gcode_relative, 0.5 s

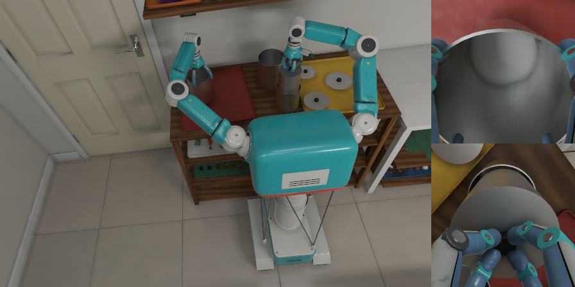R 404 -35 258, 2 2 -100, 1 100 2, 13, tips 0 -12 122, 14 0 122, 0 15 122, -12 0 122. L 519 413 179, -1 0 -100, 34 94 0, 124, tips 0 68 124, 69 0 123, 0 -69 123, -68 0 124. Base. Camera -740 289 1267, 60 5 -80, -6 -99 -11

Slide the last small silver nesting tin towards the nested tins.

T1 G91 G1 X1.2 Y0.0 Z-42.7 A0.0 B0.0 C0.0 S0.1
T2 G91 G1 X-32.1 Y-43.2 Z0.6 A0.0 B0.0 C0.0 S109.3
